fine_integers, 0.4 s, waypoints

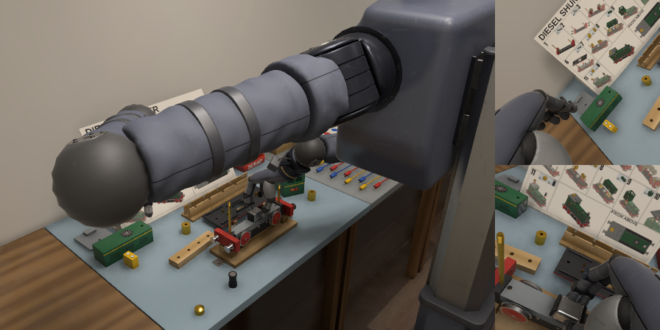R 401 -18 84, 2 25 -97, 100 -4 1, 19, tips 14 29 124, 23 63 125, 6 63 125, -10 43 56, -22 42 51. L 440 299 261, 0 0 -100, -94 34 0, 96, tips 15 12 123, 21 -106 124, 4 -104 125, -13 -105 122, -28 -99 105. Base. Camera -257 766 774, 58 -66 -48, -75 -66 0
40059,-1841,8443,-21345,-20506,-2758,1861,1430,2923,12386,2342,6263,12527,573,6306,12486,-989,4282,5581,-2179,4168,5119,44002,29942,26143,-18082,25677,-31,9600,1503,1158,12315,2120,-10560,12426,381,-10427,12545,-1257,-10458,12190,-2840,-9864,10505,0,0,0

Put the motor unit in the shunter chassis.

40066,-1832,8732,-21336,-20509,-2744,341,1575,5117,11631,2198,5209,12187,548,5456,12152,-999,4303,5545,-2103,4080,5205,44042,29936,26130,-18086,25677,-29,9600,1503,1188,12353,2077,-10542,12445,372,-10647,12521,-1246,-10664,12160,-2725,-10272,10349,0,-1,-3
